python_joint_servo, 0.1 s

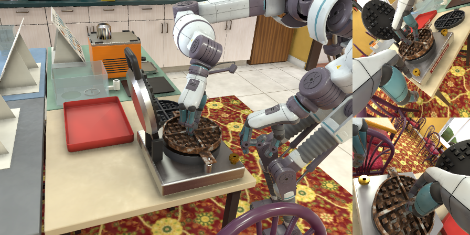R joints 110 7 -92 101 53 -62 47, 596 316 126, -1 -1 -100, 58 82 -1, 2, tips 25 43 153, 29 75 155, 9 55 80. L joints 44 121 -55 140 22 -13 74, 418 448 126, 0 0 -100, -96 27 0, 26, tips 21 -26 153, 22 -90 155, 9 -54 92. Torso joints 398. Camera 750 1134 640, -11 -86 -50, -99 10 4
right.servo_j([1.912, 0.116, -1.613, 1.768, 0.926, -1.078, 0.824])
right.gripper.move(0.002)
right.move_thumb(0.025, 0.043, 0.153)
right.move_index(0.029, 0.075, 0.155)
right.move_middle(0.009, 0.055, 0.080)
left.servo_j([0.763, 2.110, -0.964, 2.438, 0.392, -0.225, 1.285])
left.gripper.move(0.026)
left.move_thumb(0.021, -0.026, 0.153)
left.move_index(0.022, -0.090, 0.155)
left.move_middle(0.009, -0.054, 0.092)
torso.move(0.398)

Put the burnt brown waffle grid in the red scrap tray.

right.servo_j([1.931, 0.116, -1.593, 1.774, 0.958, -1.088, 0.805])
right.gripper.move(0.000)
right.move_thumb(0.025, 0.071, 0.141)
right.move_index(0.029, 0.047, 0.143)
right.move_middle(0.009, 0.056, 0.078)
left.servo_j([0.765, 2.110, -0.966, 2.438, 0.390, -0.226, 1.285])
left.move_thumb(0.022, -0.026, 0.153)
